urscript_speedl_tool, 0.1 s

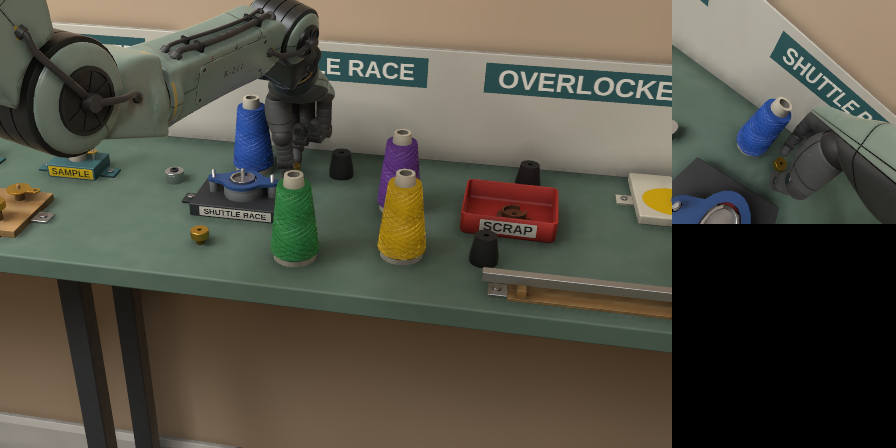R -57 521 1081, 0 100 0, 19 0 98, 17, tips 20 30 149, 20 81 150, 7 52 89, -13 48 80. Camera 546, 0 50 87, 100 -1 0

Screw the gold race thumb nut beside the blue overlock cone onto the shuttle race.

speedl(in_tool([-0.001, 0.001, 0.007, 0.00, 0.00, 0.00]), a=5)
rq_move(216)
set_thumb([0.000, 0.000, 0.000])
set_index([0.000, 0.000, 0.000])
set_middle([0.000, 0.000, 0.000])
set_ring([0.000, 0.000, 0.000])
